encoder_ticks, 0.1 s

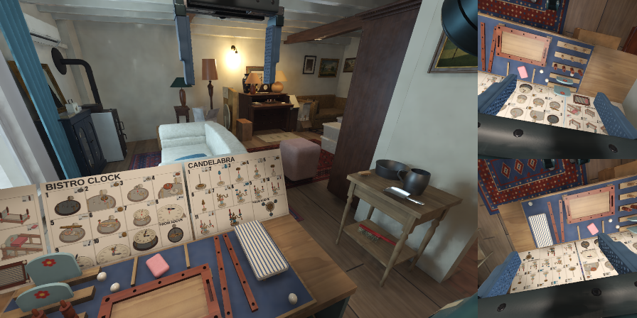R joints 150 21 -110 66 -39 115 -133, 396 -136 583, 0 0 -100, 0 100 0, 110. L joints 149 36 -111 78 133 -115 42, 398 227 549, 0 0 -100, 0 100 0, 110. Torso joints 481. Base. Head -22 24. Camera 117 -36 584, 85 -34 -41, -37 -93 0
3753,2282,793,2802,1599,3359,538,110,3746,2460,780,2932,3562,737,2529,110,481,0,0,2048,1802,2320

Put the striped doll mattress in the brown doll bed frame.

3756,2281,794,2805,1600,3359,541,110,3750,2464,781,2937,3563,736,2531,110,481,17,-10,2041,1802,2320
